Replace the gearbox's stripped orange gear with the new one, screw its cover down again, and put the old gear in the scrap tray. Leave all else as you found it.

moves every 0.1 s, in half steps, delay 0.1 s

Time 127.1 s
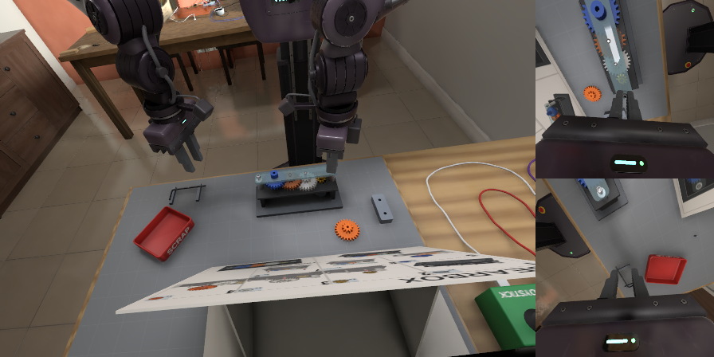C548 R450594350500600500465500406024e400505401 L524604347500600499511501599007e590508366

L503500503500390500500e496498499
L503500503500390500500e492492500
L503500503502390500500
L503500503502414500500e500512498
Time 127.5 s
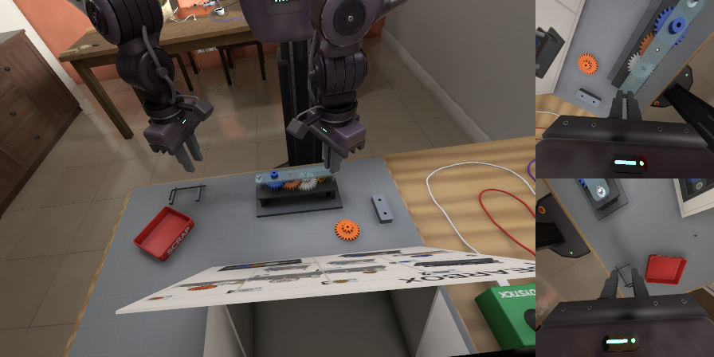C548 R450594350500600500465500406024e400505401 L524604346500600499434501575007e590507366

L503500503500458500500
hold
hold
L503500503500502500514
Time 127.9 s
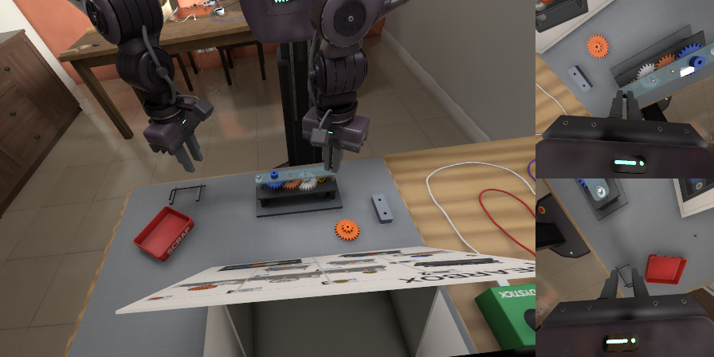C548 R450594350500600500465500406024e400505401 L524604346500600500415500553007e590508366

L503500503500502500507
hold
L502498502500500500500
hold
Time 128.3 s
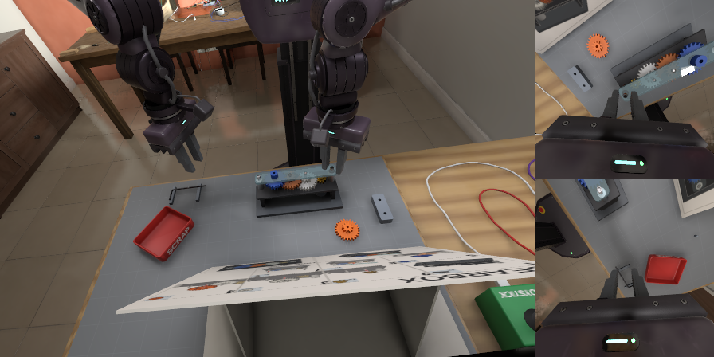C548 R450594350500600500465500406024e400505401 L524604347500600500415500553018e590508366

hold
L502498502500508500500
L502500502500546500500
L502500502500588500500
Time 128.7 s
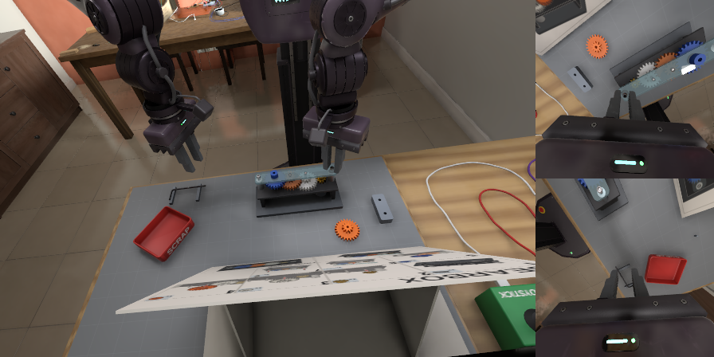C548 R450594350500600500465500406024e400505401 L524604347500600500424500565014e590507366

L502498502500608500500e485472503
L502498502500610500500
L502498500500610500500
L502500502500610500500e485472505
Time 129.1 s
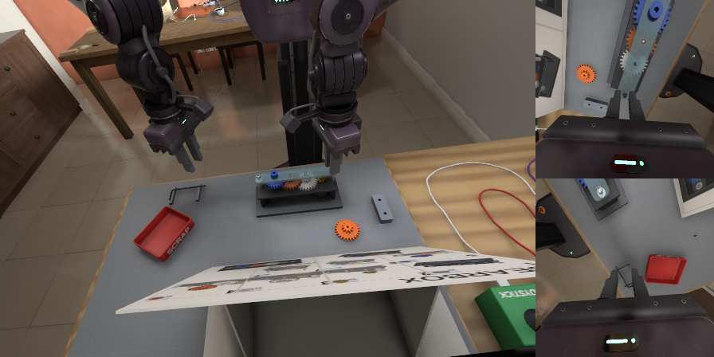C548 R450594350500600500465500406024e400505401 L524604347500600500496500600014e588502366

L502498500500610502500
L502498502500610500500
L503500503498610500500
L502498502500610500500e480470508
